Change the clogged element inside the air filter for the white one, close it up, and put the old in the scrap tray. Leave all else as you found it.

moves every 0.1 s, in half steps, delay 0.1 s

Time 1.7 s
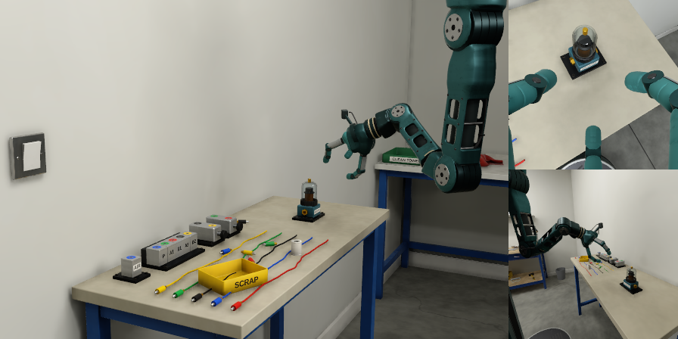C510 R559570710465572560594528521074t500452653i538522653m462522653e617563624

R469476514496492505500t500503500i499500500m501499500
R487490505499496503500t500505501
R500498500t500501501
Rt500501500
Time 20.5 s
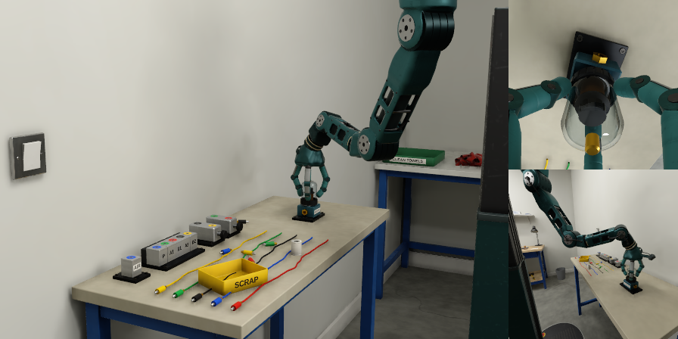C510 R541603738500600500563500422048t500467653i528516652m473516652e579552664

R500500500500504500500t500513495i483490493m517490493
Rt500517494i478487490m522488490
R500500500500492500500t500515494
R500500500500454500500i480488491
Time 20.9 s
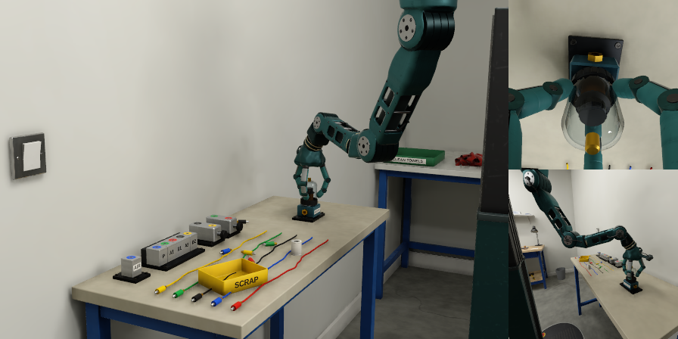C510 R541603738500600500560500420044t500469652i526515652m475515652e579553664

R500500500499412498500
R500500500499392498500
R500500500498388501500
R500500500498388501500
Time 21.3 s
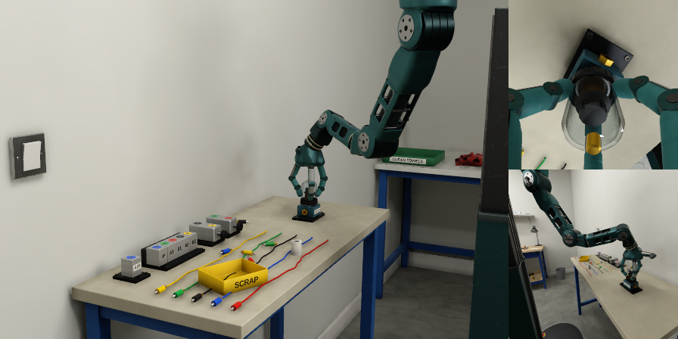C510 R541603738501600500596499471043t500469651i526515652m475514652e580548672

R500500500500388500500t500511497i484491494m515491494
R500500500500388500500t500504499i495497498m505497498
R500500500498404501500t500499500i501500500m499500500
R497500499498480501500t500499500
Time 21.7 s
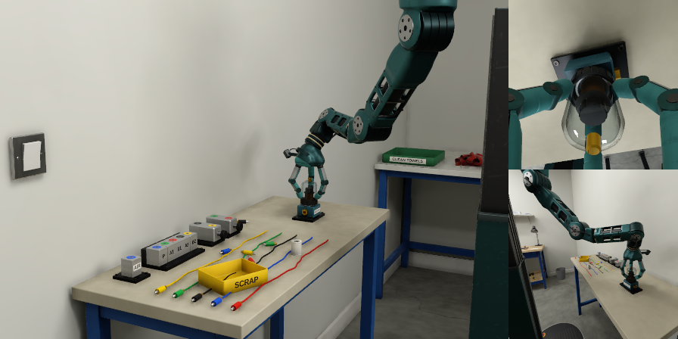C510 R541603738500600500586500550045t500469652i527516652m474515652e576535686

R500500500500564500500t500498500i501501500m499501500
R502500499502604499500t500498500i502501500m499501500
R500498496501612502500t500497500
R498500496501612502500i502501500
